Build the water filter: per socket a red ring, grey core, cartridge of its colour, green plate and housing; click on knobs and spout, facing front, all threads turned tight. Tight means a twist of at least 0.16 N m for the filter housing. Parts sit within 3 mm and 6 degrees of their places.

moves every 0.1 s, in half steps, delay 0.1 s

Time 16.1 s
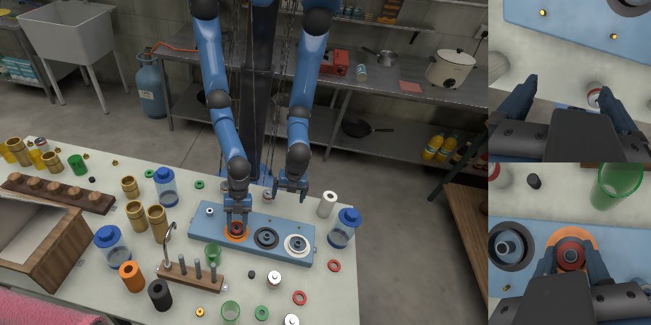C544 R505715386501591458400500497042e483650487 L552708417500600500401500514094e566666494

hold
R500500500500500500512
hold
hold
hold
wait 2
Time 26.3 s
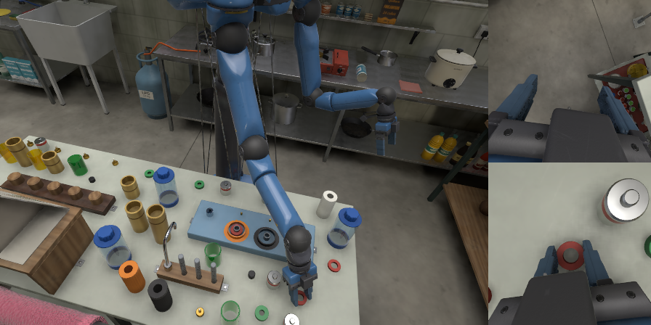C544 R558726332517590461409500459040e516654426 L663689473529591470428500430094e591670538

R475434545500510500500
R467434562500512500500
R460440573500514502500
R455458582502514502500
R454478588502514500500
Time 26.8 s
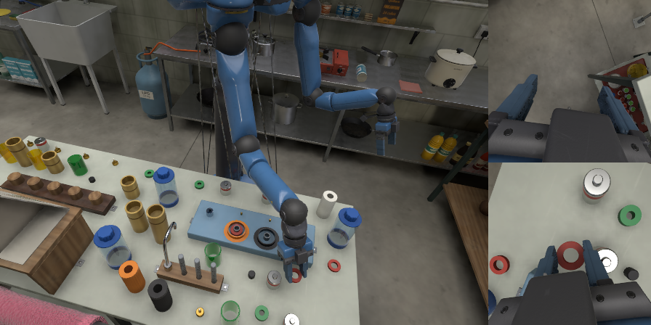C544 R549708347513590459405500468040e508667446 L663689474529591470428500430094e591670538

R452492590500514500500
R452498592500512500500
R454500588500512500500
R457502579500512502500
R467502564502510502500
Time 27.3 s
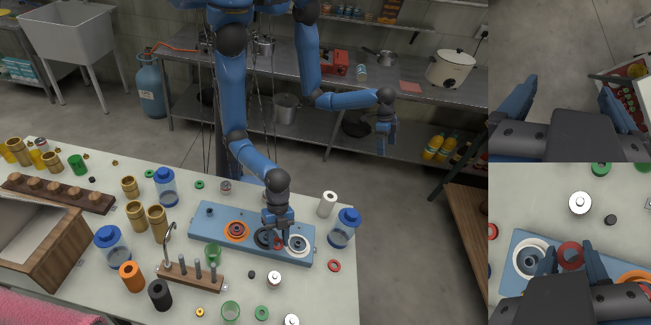C544 R538706369509590458402500479040e500673464 L663689473529591470428500430094e591670538

R479502543502506500500
R488502519500504500500
hold
R500500500
hold
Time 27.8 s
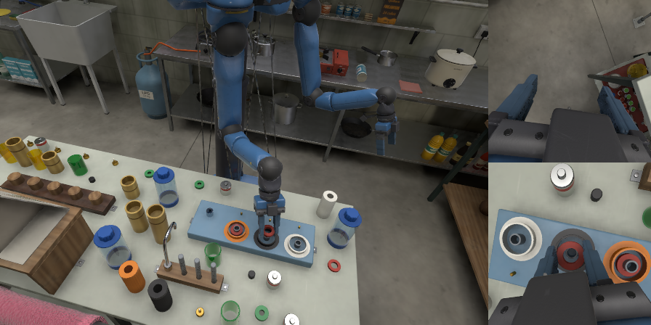C544 R532707379506590458401500484040e496675474 L663689473529591470428500430094e591670538

R500502502
R500516502
R500530502502500500500
R500528500
R498522500
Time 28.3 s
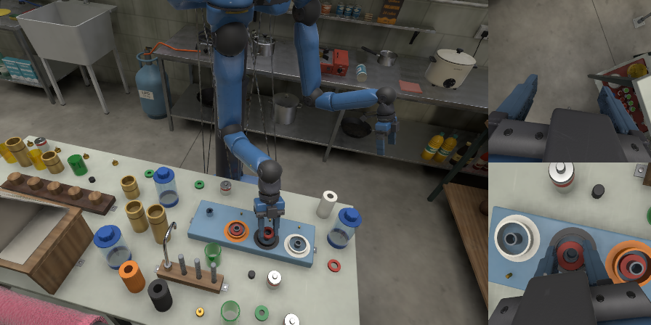C544 R532711379506591459401500484040e495675474 L663689474529591470428500430094e591670538

R498520500
R500518502
R500510500
hold
R500500500
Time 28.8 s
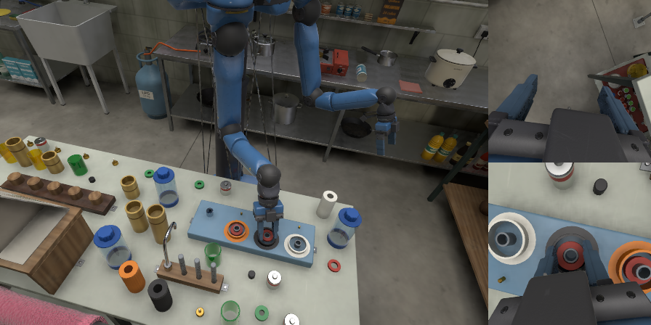C544 R532715379507591458401500484040e495675475 L663689474529591470428500430094e591670538

hold
R500500500500500500514
hold
hold
hold
hold
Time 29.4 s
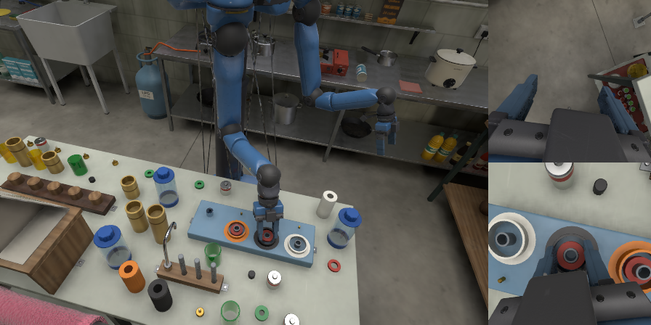C544 R532715379506591458401500484051e495675475 L663689474529591470428500430094e591670538

hold
hold
hold
R500482500
R506464497500498500511
R523448493498490500500
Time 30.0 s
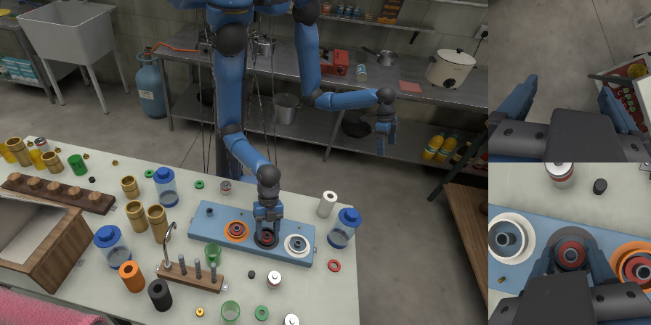C544 R532715379506591459401500484051e495675475 L663690473529591470428500430094e591670538

R543454491500480500500
R566480482502472502500
R589494470502466502500
R599504464502458500500
R601506464502450500500
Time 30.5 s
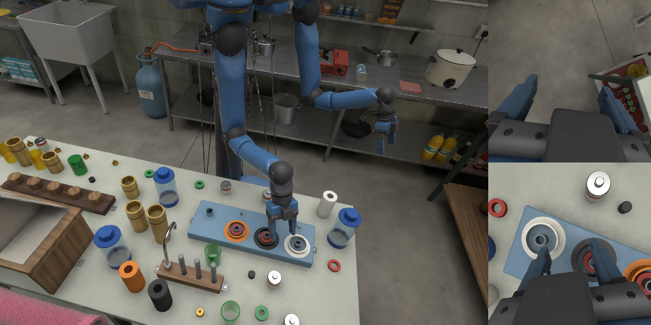C544 R547707375514591461406499465062e501673465 L663689474529591470428500430094e590670538

R601504468502448500500
R599504472502450500500
R599506472500448500500
R597512471500446502500
R591520471502450502500
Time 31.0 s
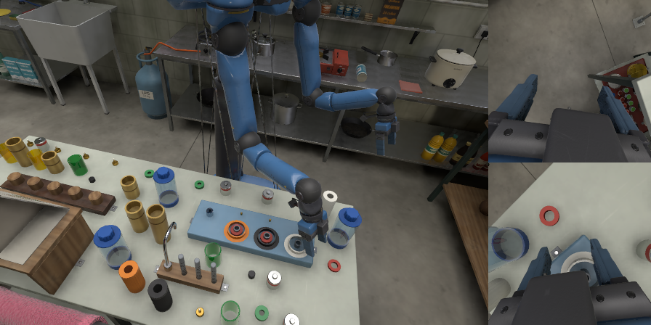C544 R575709366529592473433499426062e514667448 L663689474529591470428500430094e590670538

R580528475502458500500
R554530484500468500500
R531526492500480500500
R512514497500490498500
R502504500
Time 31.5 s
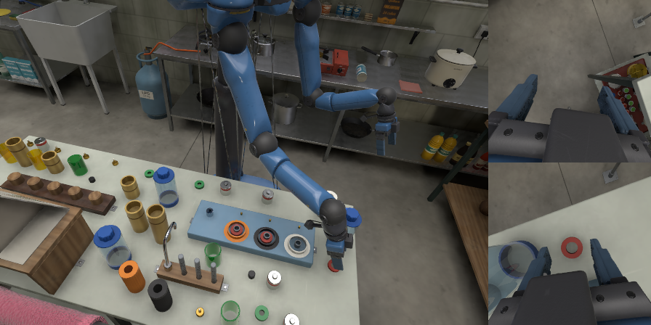C544 R593716361535593486463500407062e526656434 L663690473529591470428500430094e591670538

hold
hold
R500518498
R498534498
R498542500
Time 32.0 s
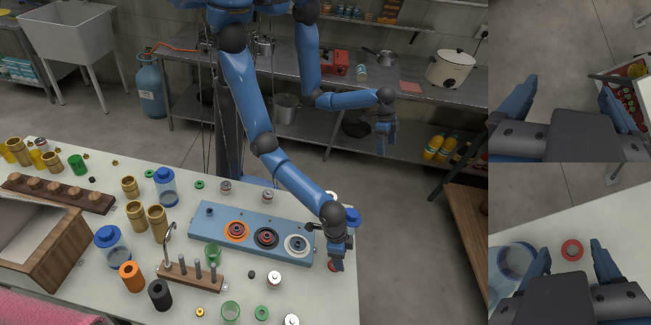C544 R593718361536592486464500407062e526655433 L663689473529591470428500430094e590670538

R498542500
R500534500
R500524500
R500512500
R498504502
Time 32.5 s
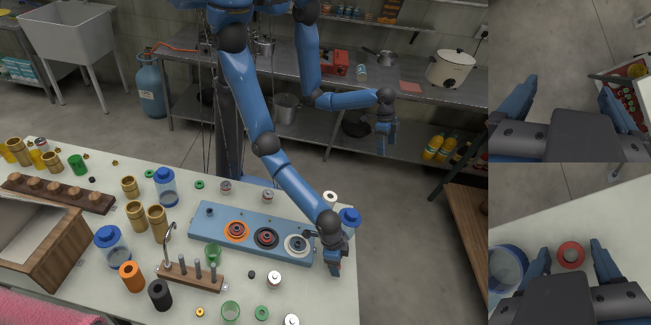C544 R593728361536592486464500407062e527654432 L663689473529591470428500430094e591670538

hold
hold
R500498500500500500460
R500500500500500500460
R500500500500500500460
R500500500500500500460
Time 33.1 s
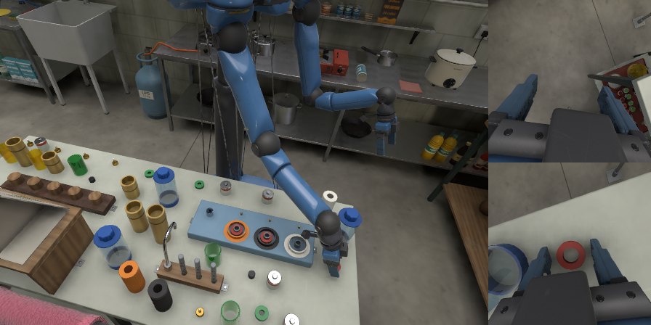C544 R593729361536592486464500407050e527654432 L663689473529591470428500430094e591670538

R500498500500500500460
R500498500500500500490
R500500500500500500490
R500500500500500500490
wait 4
R498482500
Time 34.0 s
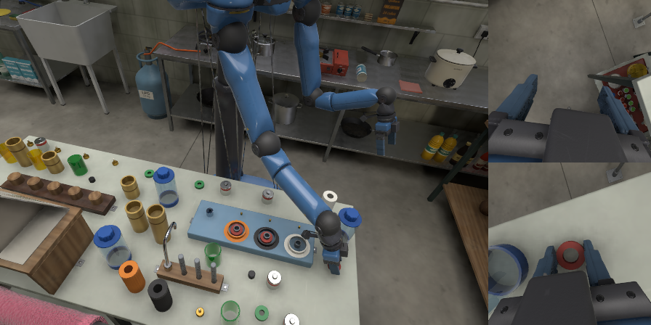C544 R593728361536592486464500407042e527654432 L663689473529591470428500430094e591670538

R494464503500504500500
R479450508500518500500
R461442515500536500500
R444444521500550500500
R431452526500560500500
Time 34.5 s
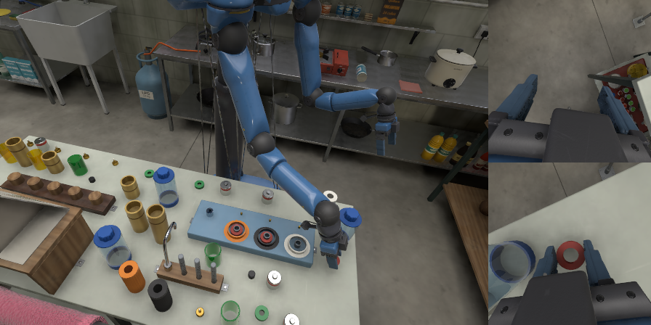C544 R589719362534592481452500413042e522660438 L663690473529591470428500430094e591670538

R421462529500562502500
R417470530500560502500
R421480529500558500500
R431486526500552500500
R446490520500540500500
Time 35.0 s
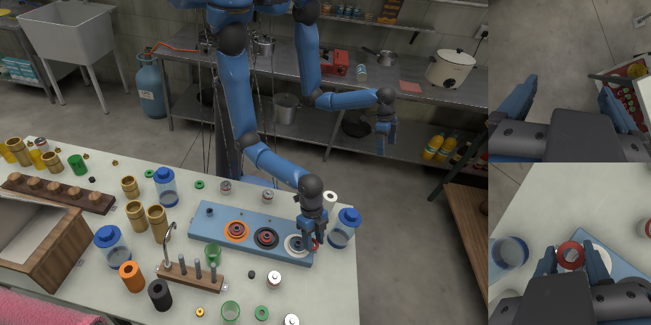C544 R568709370519592466413500451042e511669454 L663689473529591470428500430094e591670538

R463494514500528500500
R481498506500514500500
hold
hold
hold
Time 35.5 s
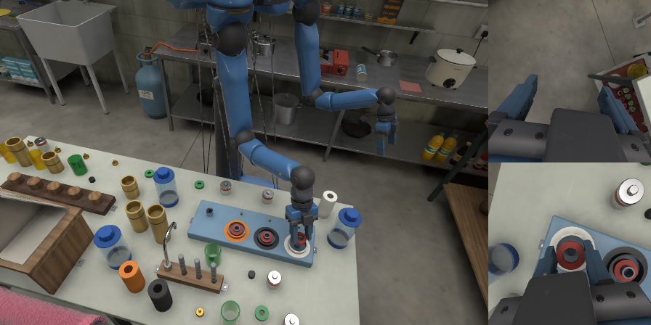C544 R559707373511592463404500471042e508671458 L663689473529591470428500430094e591670538

R500516502502500502500
R500530502
R500530502
R500522502
R498518500
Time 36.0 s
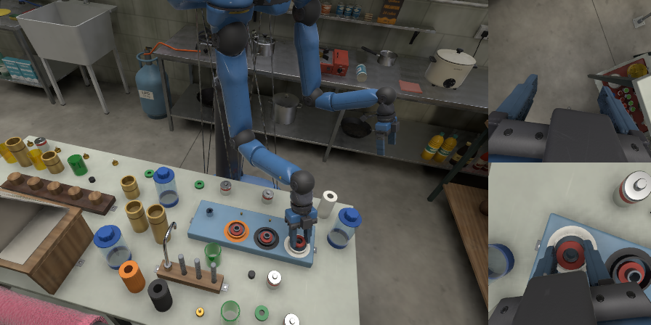C544 R559713373510593464404499471042e508671459 L663689473529591470428500430094e591670538

R500516500
R500510500
hold
hold
R500502500500500500512
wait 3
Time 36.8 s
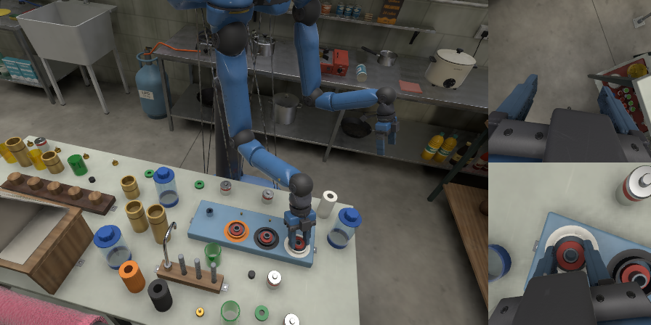C544 R559715373511593464404500471042e507671459 L663689474529591470428500430094e591670538

hold
hold
hold
hold
R498498500 L500494500
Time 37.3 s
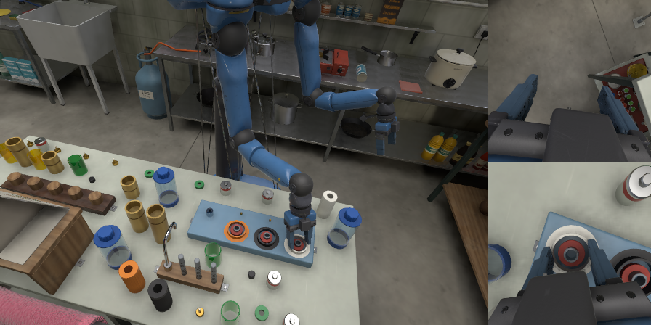C544 R559715373511593464404500471054e507671459 L663689474529591470428500430094e591670538

R498486500e500482500 L500482500e500482500
R500466500e500464500 L500466500e500464500
R500452500e502456498 L500454500e500456500
R500448500e502458498 L498450502e502458498
R500452500e502458498 L498450500e502458498
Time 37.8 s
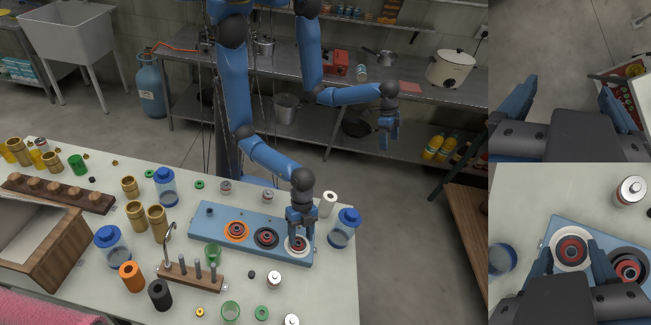C544 R559706373511593464404500471054e507663459 L663680474529591470428500430094e591661537

R500462500e500458500 L500462500e500460500
R500478500e500466500 L500480500e496466504
hold
L500500500
hold
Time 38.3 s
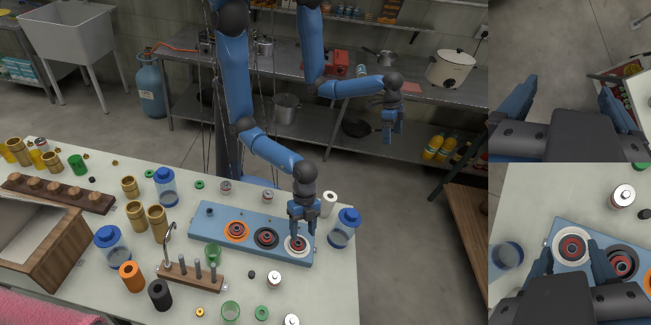C544 R559701373510593464404500471054e507656459 L663675474529591470428500430094e590655538

hold
hold
R481492496502510500479
R458482489502520500500
R434474484502532500500
R415468480502540500500
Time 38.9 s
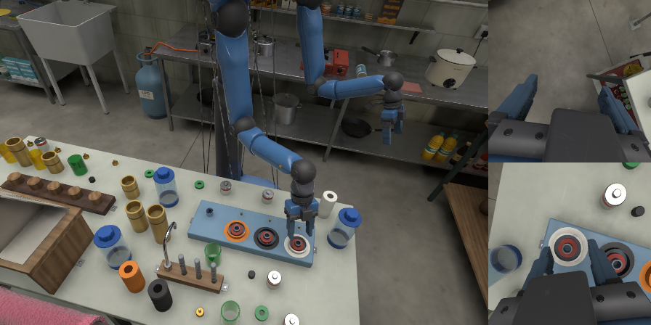C544 R555699372508593464402500479054e506657459 L663675473529591470428500430094e590655538

R405468477504546502500
R400468475504548502500
R398470474504548502500
R398474474504548500500
R397480476504548500500
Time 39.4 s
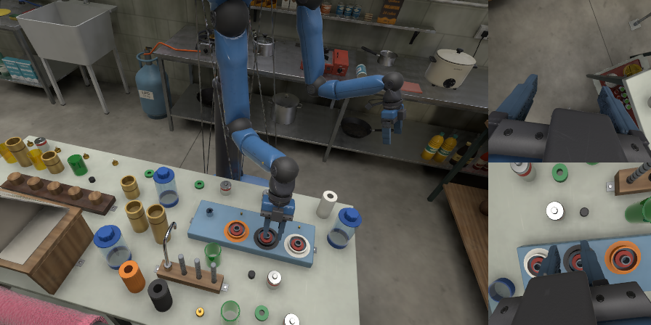C544 R530691365493594467402500520033e503656456 L663674473529591470428500430094e590655538

R397484476504546500500
R397488476502546500500
R397492476502546500500
R397496476504546500500
R397498476502546498500
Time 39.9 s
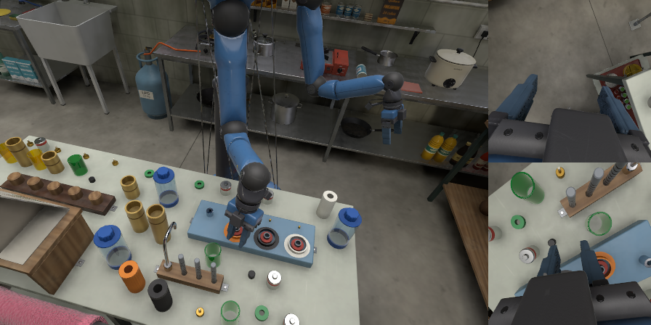C544 R498687358481595477423500564033e497653446 L663674473529591470428500430094e590655538

R399500475502548498500
R401504477502548498500
R403506477502546498500
R411508480502542498500
R432506484500532500500
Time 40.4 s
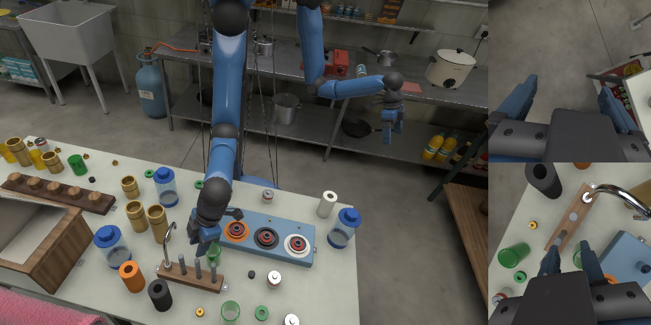C544 R471688351476596489459500591033e489648434 L663674473529591470428500430094e590655538

R454504489500522500500
R479500494
hold
hold
R500498502500500500500
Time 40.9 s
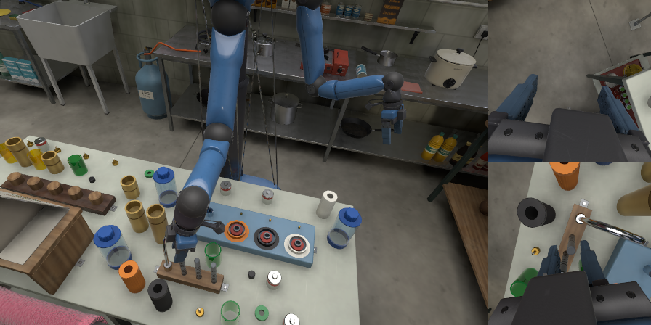C544 R462689349475597493472500596033e487646431 L663674473529591470428500430094e590655538

hold
R500510500
R500526500
R502538502
R502542500
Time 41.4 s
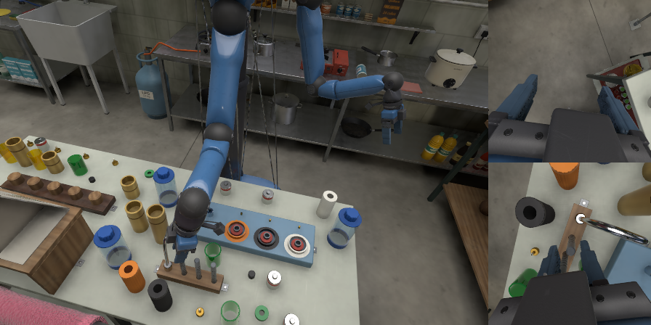C544 R462692349475597493472500596033e487646432 L663674473529591470428500430094e590655538

R500540500
R500532502
R500520502
hold
hold
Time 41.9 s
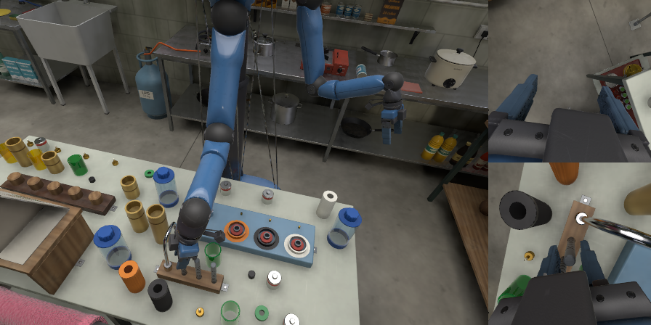C544 R463701349475597493472500596033e487647433 L663674473529591470428500430094e590655538

hold
hold
R500500500500500500467
hold
hold
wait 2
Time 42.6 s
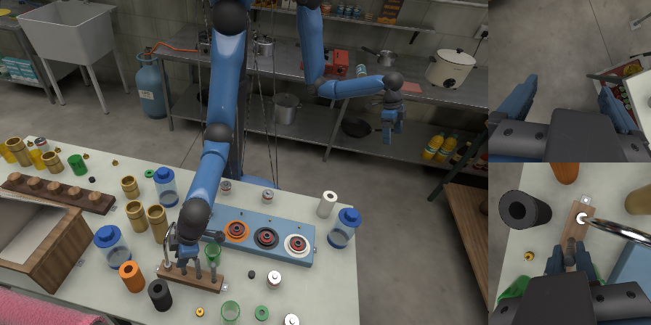C544 R463701349475597493472500596015e487647433 L663674473529591470428500430094e590655538

hold
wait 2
R498480500
R500456502
R507434507500492500500
R516422514500482500500
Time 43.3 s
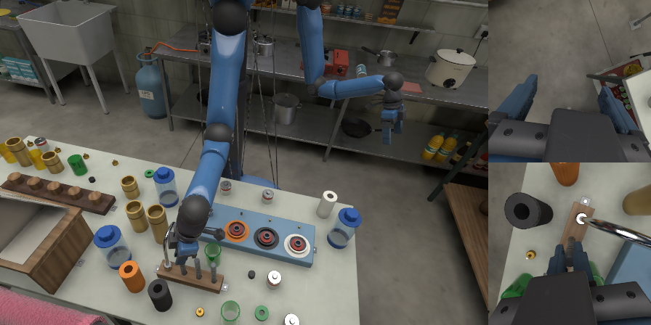C544 R463696349475597493472500596015e487647433 L663674473529591470428500430094e590655538

R533426528500468500500
R549438543500454500500
R561460553502444500500
R565478557502438500500
R572492562502436500500
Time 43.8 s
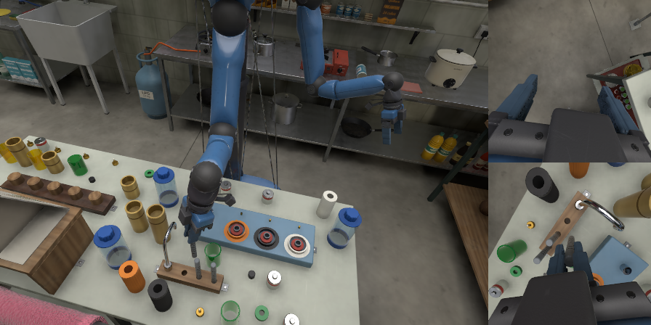C544 R473679358479596484441500580015e490652442 L663675473529591470428500430094e590655538

R576498566500434500500
R578502567500432500500
R576506566502432500500
R574512564502438500500
R567516559502448500500
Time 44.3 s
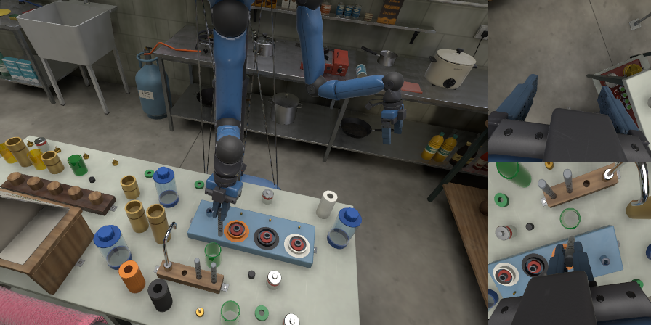C544 R495678377493596475403499525015e494659465 L663674474529591470428500430094e590655538

R552516546502460498500
R534512532500472498500
R518508516500486500500
R506502503500496500500
R500500500
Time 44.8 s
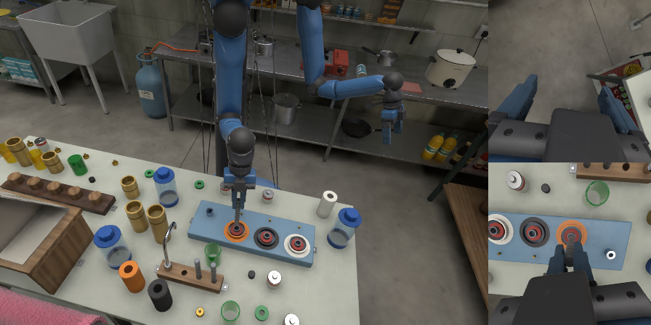C544 R505681387500597474400500498015e494660473 L663674474529591470428500430094e590655538

hold
R500502500
R500514500
R498526500
R498526500
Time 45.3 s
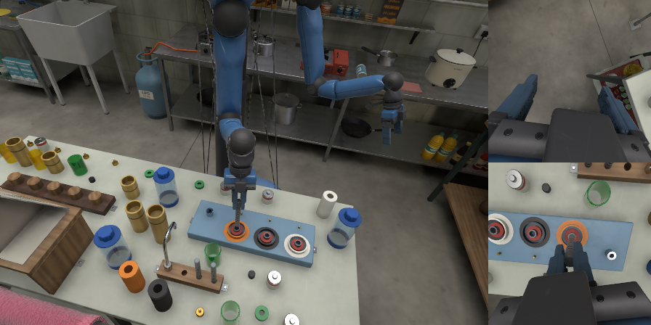C544 R505684387500597474400500498015e494660474 L663675473529591470428500430094e590655538

R500520500498500500500
R500518500
R500522502
R500524500
R500520500
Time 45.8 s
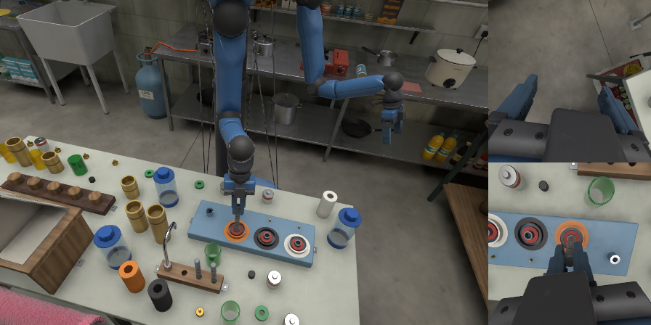C544 R505689387500596473400500498015e493660477 L663674473529591470428500430094e590655538

R500512500
hold
hold
R500500500500500500515
hold
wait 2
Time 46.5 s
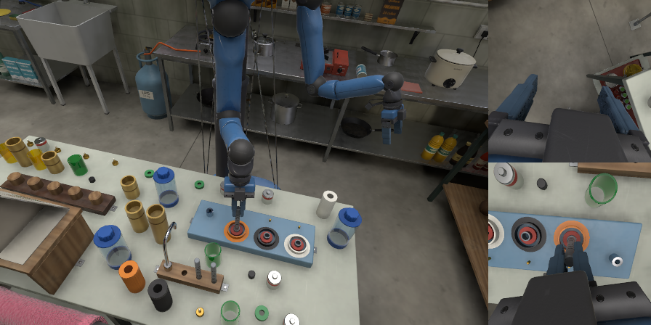C544 R505692387500596474400499498015e493660477 L663674473529591470428500430094e590655538

hold
hold
hold
hold
hold
